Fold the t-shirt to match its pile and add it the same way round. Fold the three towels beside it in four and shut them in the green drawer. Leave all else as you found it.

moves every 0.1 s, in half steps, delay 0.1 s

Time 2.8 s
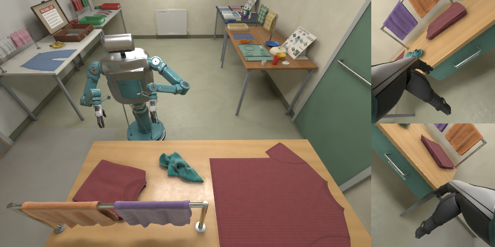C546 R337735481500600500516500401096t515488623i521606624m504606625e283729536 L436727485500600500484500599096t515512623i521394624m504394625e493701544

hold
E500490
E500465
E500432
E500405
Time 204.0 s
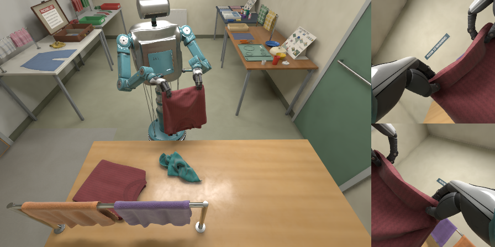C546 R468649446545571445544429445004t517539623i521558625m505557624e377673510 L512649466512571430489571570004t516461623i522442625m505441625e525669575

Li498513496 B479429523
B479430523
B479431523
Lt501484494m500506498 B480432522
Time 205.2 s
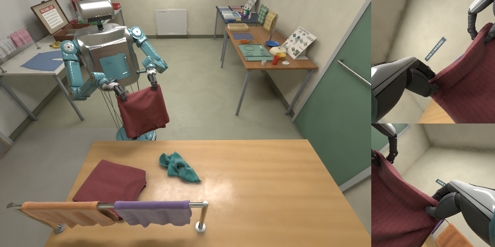C546 R407649437555571456555429455004t518539623i521558625m505557624e305673481 L446649466526571434475571566004t516462623i522443625m504442625e437669575

B484446518
B484448517
B484450516
B485453516
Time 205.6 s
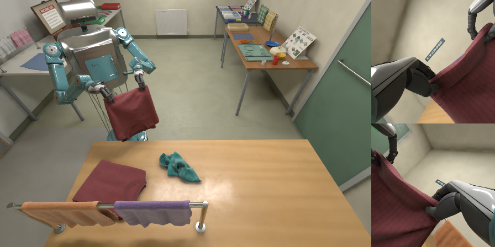C546 R391649432557571459557429458004t518539623i521558625m505557624e287673471 L428649463529571436472571565004t516462623i522443625m504442625e414669572

B487456515
B488458514
B488461513
B488464512
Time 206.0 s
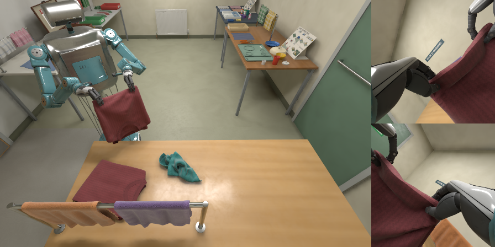C546 R379649429559571461559429461004t518539623i521558625m505557624e277673464 L415649461532571437469571564004t516462623i522443625m504442625e400669569

B489467511
B490470510
B492473509
B493475508
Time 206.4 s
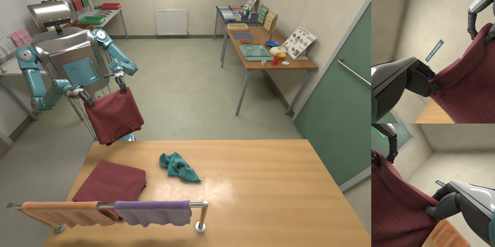C546 R368649425561571464560429463004t518539623i521558625m505557624e263673456 L403649458534571438466571562004t516462623i522443625m504442625e382669566

B493478507
B494482506
B495486505
B496489504
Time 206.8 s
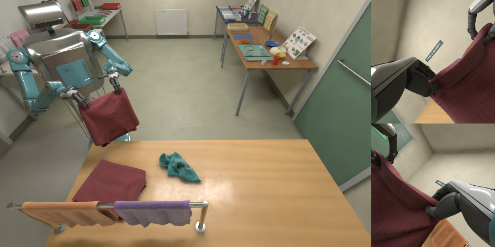C546 R363649422561571465561429464004t518539623i521558625m505557624e259673452 L397649457536571439465571562004t516462623i522443625m504442625e375669564

B498492503
B499495501
hold
hold
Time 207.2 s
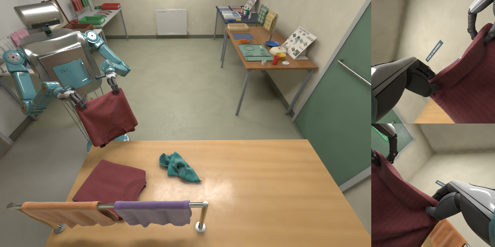C546 R360649421562571465561429465004t518539623i521558625m505557624e256673450 L394649456536571439465571561004t516462623i522443625m504442625e372669563

hold
hold
hold
hold
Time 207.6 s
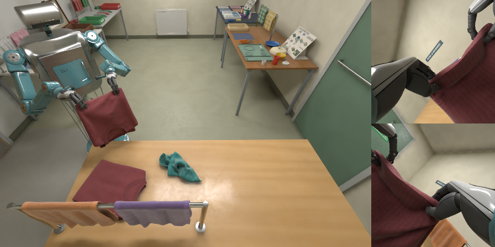C546 R361649421562571465561429465004t518539623i521558625m505557624e256673450 L395649456536571439465571561004t516462623i522443625m504442625e372669563

hold
hold
hold
hold
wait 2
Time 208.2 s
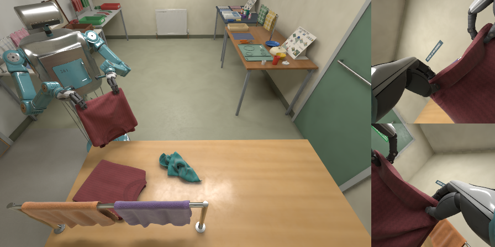C546 R361649421562571465561429465004t518539623i521558625m505557624e256673450 L394649456536571439465571561004t516462623i522443625m504442625e372669563

hold
B501498501
B504493502
B508486505
B513478508
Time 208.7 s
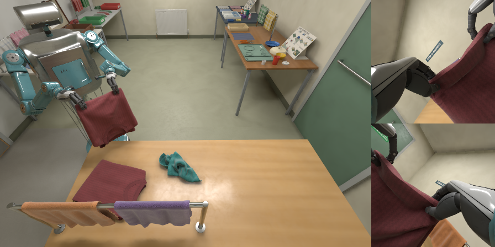C546 R361648419562571465561429465004t518539623i521558625m505557624e256673447 L394648454536571439464571561004t516462623i522443625m504442625e371669561

B517471510
B521465512
B525459515
B528454517
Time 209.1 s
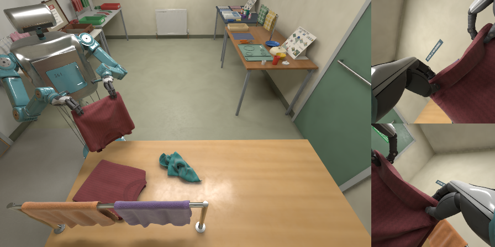C546 R361648407563571467562429467004t518539623i521558625m505557624e255673434 L394649443538571441462571560004t516462623i522443625m504442625e368669551

B530450518
B532447519
B534445520
B535443521
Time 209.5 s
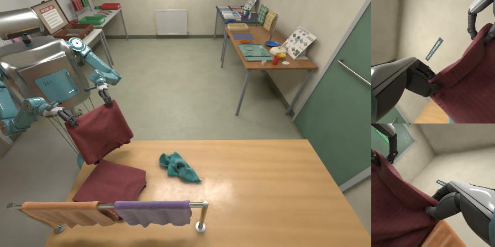C546 R363648387565571471564429471004t518539623i521558625m505557624e256673409 L394649424542571443459571558004t515462623i522443625m504442625e362669532

B536442522
B536442521
B535443521
B533445520
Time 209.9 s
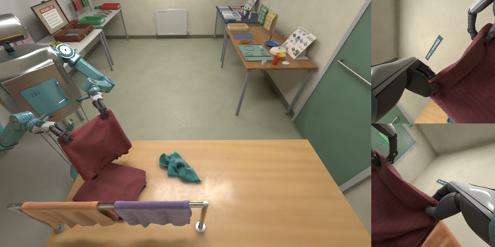C546 R368649360567571476566429475004t518539623i521558625m505557624e260673371 L396649400546571446455571555004t515462623i522443625m504442625e355669502

B531448519
B529452517
Li498513495 B527457516
B523462514
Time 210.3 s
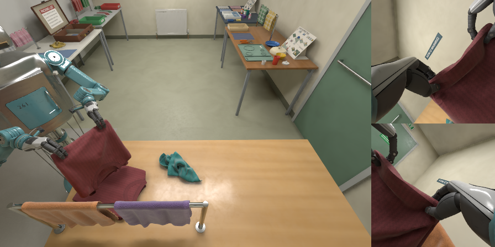C546 R372649343568571480567429479004t518539623i521558625m505557624e263673351 L398649384548571449452571552004t515462623i522443625m504442625e352669486

B519468512
B515475509
B511482507
B507488504
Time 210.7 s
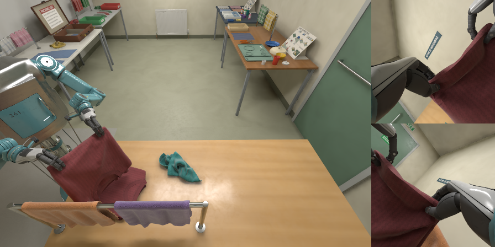C546 R376649331568571482568429481004t518539623i521558625m505557624e267673334 L400649373550571450450571551004t515462623i520443625m504442625e351669472

hold
hold
hold
hold
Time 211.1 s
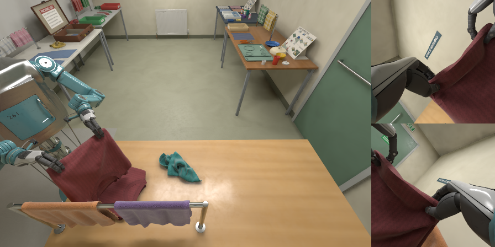C546 R376649330568571482568429482004t518539623i521558625m505557624e267673330 L400649372550571450450571550004t515462623i520443625m504442625e350669470

hold
hold
hold
hold
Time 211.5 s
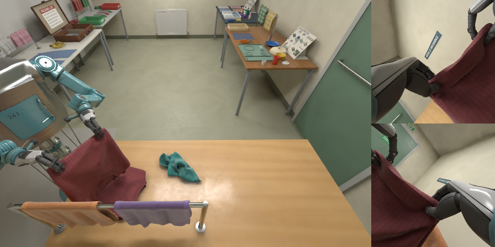C546 R376649330568571482568429481004t518539623i521558625m505557624e267673331 L400649372550571450450571550004t515462623i520443625m504442625e350669470

hold
hold
hold
hold
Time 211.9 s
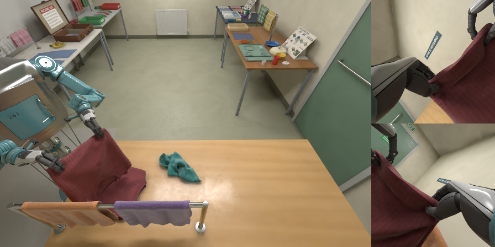C546 R376649330568571482568429481004t518539623i521558625m505557624e267673331 L400649372550571451450571550004t515462623i520443625m504442625e350669470

hold
hold
hold
hold
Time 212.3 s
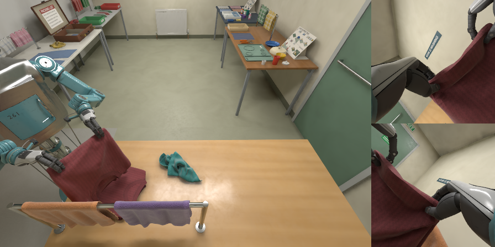C546 R376649330568571482568429481004t518539623i521558625m505557624e267673331 L400649372550571450450571550004t515462623i520443625m504442625e350669470

hold
hold
hold
hold
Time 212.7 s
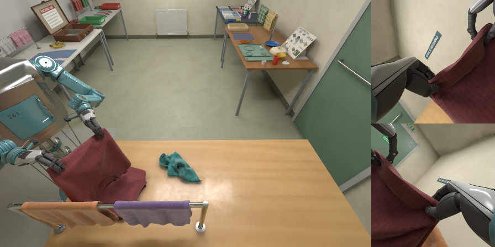C546 R376649330568571482568429481004t518539623i521558625m505557624e267673331 L400649372550571450450571550004t515462623i520443625m504442625e350669470

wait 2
R506500499 L504500500500498500500
R513500499 L507500501500496500500
R522500499 L513500502500494500500
R527500499500502500500 L517500502500492500500
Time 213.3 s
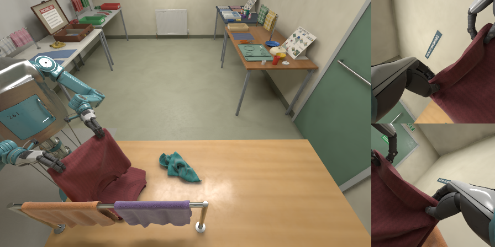C546 R377649330568571482568429481004t518539623i521558625m505557624e268672331 L401649372551571451449571550004t515462623i520443625m504442625e350669469

R530500497 L521500500500490500500
R535500496500502500500 L522500502500490500500
R535500496 L523500501500490500500
R535500496500502500500 L523498501499488498500
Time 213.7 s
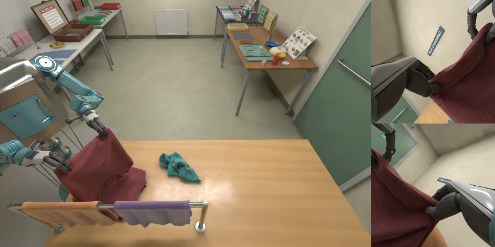C546 R384649329568571481568429480004t518539623i521558625m505557624e274670333 L405649372554571455446570546004t515462623i520443625m504442625e350669467

R534500495e522480499 L523500501499488498500
R534500495499502498500e519474489 L522500499500490500500
R534500495e521476493 L524500498500490500500
R534502495500502500500e523476496 L525502500500488500500
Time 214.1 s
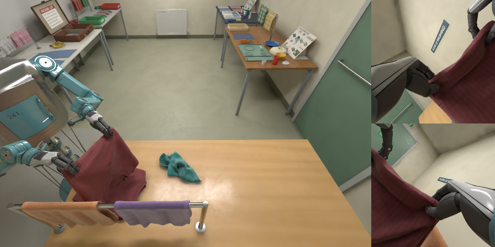C546 R392649328568571480568429480004t518539623i521558625m505557624e279666333 L410649372558571459443571542004t515462623i520443625m504442625e350668463

R534502495e522474494 L525502500500488500500
R534500495498502501500e522476499 L524500498500490500500
R533500493e525480507 L524500498500490500500e506490487
R533500493500502500500e524482514 L527502499500490500500e508486491
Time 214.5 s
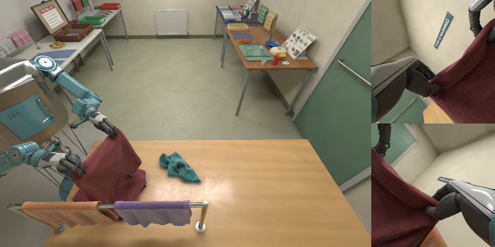C546 R399649327567571479568429479004t518539623i521558625m505557624e284661332 L416649372561571464440571537004t514462623i520443625m504442625e350667459

R532500496e524482514 L527502499500490500500e510484490
R532502496500502500500e524480514 L526502497498490501500e510484490
R533504493 L529502498499492498500e509484492
R532502491 L529502498e515480498
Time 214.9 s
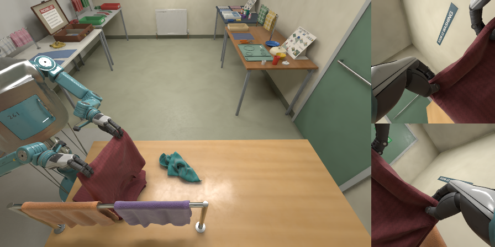C546 R407650325567571478568430478004t518539623i521558625m505557624e290655336 L423650372563571469436571531004t514462623i520443625m504442625e352663457

R533504493 L529504498500498500500e518476503
R533506493499498498500 L529506495e515480498
R532506491 L530508492
R532510491 L529510490500498500500
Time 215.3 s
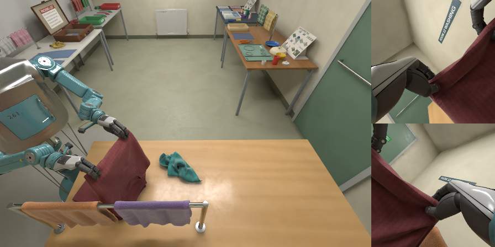C546 R414651324567571479567429479004t518539623i521558625m505557624e294651338 L428651371564570470436571530004t514462623i520443625m504442625e355659457

R534510490500498500500 L530508492
R532510491 L530510492
R530510492 L527510491
R526508492 L525508491
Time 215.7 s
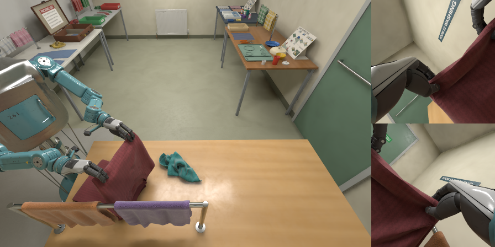C546 R422653321568571479568429480004t518539623i521558625m505557624e302642344 L436653369564571470436571530004t514462623i520443625m504442625e356656452

R521506493 L519506494500498500500
R513504495 L516504496
R506502499
hold
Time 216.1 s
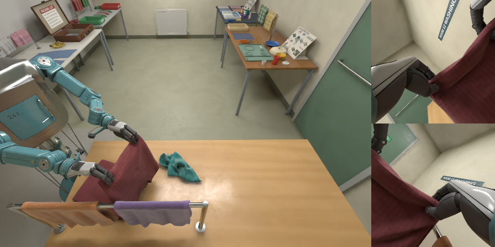C546 R426654320568570480567429480004t518539623i521558625m505557624e306633349 L440655367564571471436571529004t514462623i520443625m504442625e356654450

hold
hold
hold
hold
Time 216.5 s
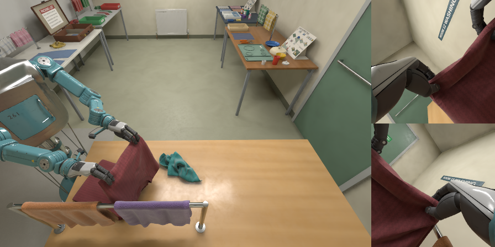C546 R426655320568571479567429479004t518539623i521558625m505557624e307631350 L440655367564571471436571529004t514462623i520443625m504442625e356654450

hold
hold
hold
hold
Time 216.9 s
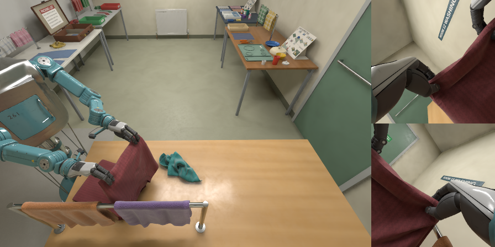C546 R426655320568571479567429479004t518539623i521558625m505557624e307631350 L440655367564571471436571529004t514462623i520443625m504442625e356654450

hold
hold
Re503490505
hold
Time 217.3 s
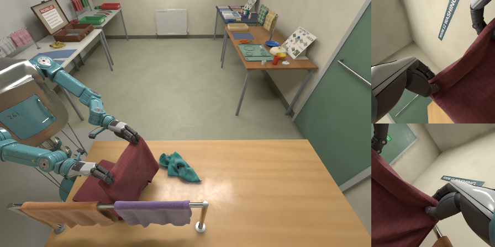C546 R426655320568571479568429479004t518539623i521558625m505557624e307630350 L440655367564571471436571529004t514462623i520443625m504442625e356654450

hold
hold
hold
hold
hold
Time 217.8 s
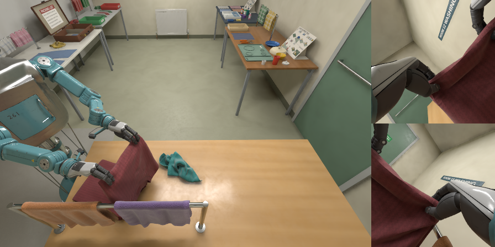C546 R426655320568571479568429480004t518539623i521558625m505557624e307630351 L440655367564571471436571529004t514462623i520443625m504442625e356654450

hold
hold
R498508501500498500500 L500508500
R497516502e503498501 L500516500
R496524500e499504503 L500524500
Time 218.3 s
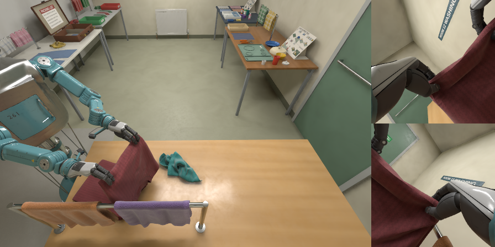C546 R426655320568571480568429480004t518539623i521558625m505557624e307630351 L440655367564571471436571529004t514462623i520443625m504442625e356654450

R495526499e496522500 L498526501
R496526500e497518499 L497526502
R498518501e499502503 L497522502
R499508503e502496503 L497520502
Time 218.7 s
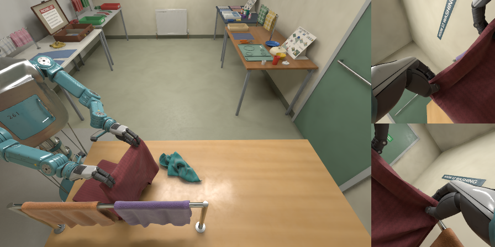C546 R425661320568571480568429480004t518539623i521558625m505557624e307632351 L439661367564571471436571529004t514462623i520443625m504442625e354657450

Re500498500 L498512501
L500504500
hold
hold
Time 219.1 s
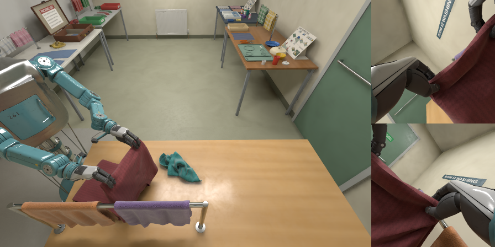C546 R425662321568571480568429480004t518539623i521558625m505557624e307632351 L439664367564571471436571529004t514462623i520443625m504442625e354658450

hold
hold
hold
hold
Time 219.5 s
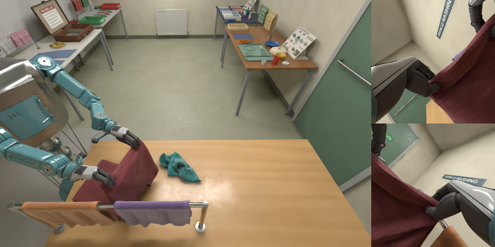C546 R425662321568571480568429480004t518539623i521558625m505557624e307632351 L439664367564571471436571529004t514462623i520443625m504442625e354658450

hold
hold
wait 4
R497502495e493524492 L496502500
R495510499e485548486 L492508502
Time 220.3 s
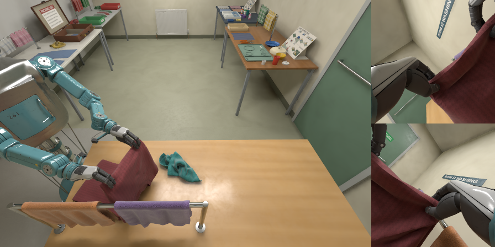C546 R424662320568570480568429480004t518539623i521558625m505557624e306634351 L439664367564571471436571529004t514462623i520443625m504442625e353658450

R490520506e480554486 L490512503
R488522507e479550487 L489516504
R485522506e478546485 L484516504500502500500
R481526504e477544483 L481520506
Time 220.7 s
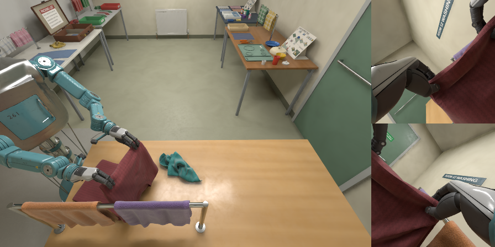C546 R422666321568571480568429480004t518539623i521558625m505557624e303642348 L437666368564571471436571529004t514462623i520443625m504442625e352660451

R480524505e475540484 L480518505
R480522505e475536484 L478518506
R478520506e476534482 L478520506
R476520507e474534483 L478520506
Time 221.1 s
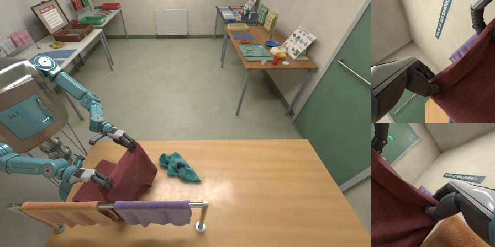C546 R417671322568571480568429480004t518539623i521558625m505557624e296653344 L431671369564571470436571530004t514462623i520443625m504442625e350665455

R476520507 L476518507
R475518505 L473520506
R475518505 L474520508
R473518506 L476520507
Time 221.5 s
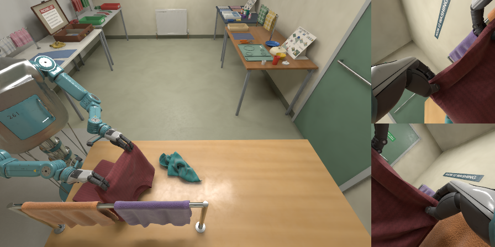C546 R413675323568571480568429480004t518539623i521558625m505557624e292658342 L427675371564571470436571530004t514462623i520443625m504442625e348669457

R475518505 L476518507
R475518505 L475516505
R475518505 L474520508
R475518505 L474518508e490514515
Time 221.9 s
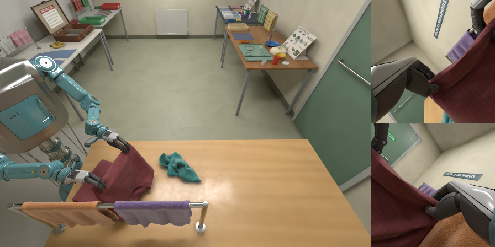C546 R407679325568571480568429480004t518539623i521558625m505557624e285666341 L421679372564571470436571530004t514462623i520443625m504442625e343674460

R476518507 L476518507
R474518508 L476518507
R473518506 L474518508
R475518505 L474518508
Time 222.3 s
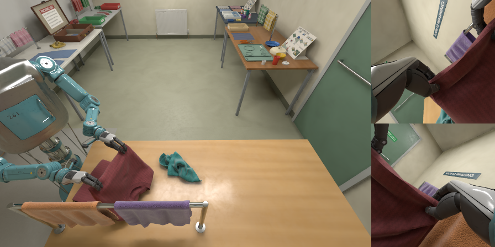C546 R401683326568571480568429480004t518539623i521558625m505557624e279671341 L415683374564571470436571530004t514462623i520443625m504442625e341677463

R476518507499500498500 L475518505499500498500
R474518508 L475518505
R473518506 L473516506
R475516505 L474518508
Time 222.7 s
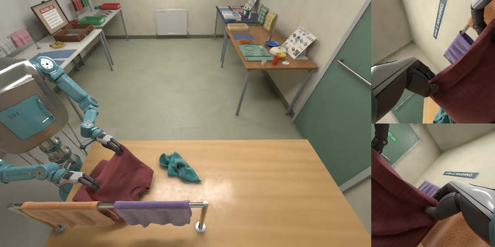C546 R396687328568570480567429480004t518539623i521558625m505557624e274676342 L410687375565570470436571530004t514462623i520443625m504442625e337680465

R478514506 L476516507
R479514507 L481514506
R482512505 L484510504
R488508502 L489508504
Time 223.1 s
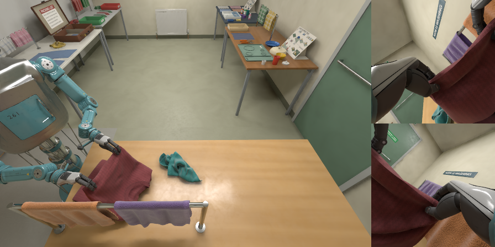C546 R391690329569570480567429480004t518539623i521558625m505557624e269679342 L405690376565570470437571530004t514462623i520443625m504442625e334682467

L494504501
L498502501
hold
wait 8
R494504501 L494504501499500498500
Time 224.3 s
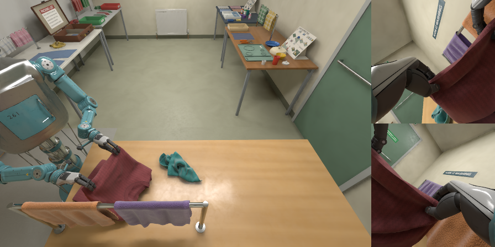C546 R390691329568570480567429480004t518539623i521558625m505557624e269679343 L405691376565570470436571530004t514462623i520443625m504442625e333683467

R488508502499500498500 L490508503
R484512504 L484512504e494504510
R481514506499498498500 L481512506
R479516507 L479516507499500498500
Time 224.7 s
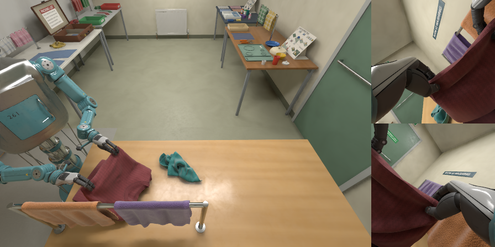C546 R388692330569569480567428481004t518539623i521558625m505557624e266681344 L402693377565569470437572529004t514462623i520443625m504442625e332683468

R476520507500498500500 L475520505
R476520507500498500500 L475520505499502498500
R476520507499498498500 L476520507
R476522507499498498500 L477520508
